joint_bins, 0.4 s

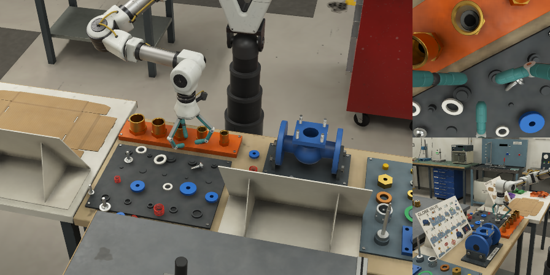R joints 64 41 -84 121 65 -90 47, 477 -104 44, 2 0 -100, 85 52 2, 42, tips 0 -27 168, 24 13 168, -24 14 168. Torso joints 388. Base. Camera 2012 364 1445, -74 -19 -65, -24 97 -2

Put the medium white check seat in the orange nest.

141 109 126 59 143 142 46 61 128 128 128 128 128 128 128 128 128 129 128 128 128
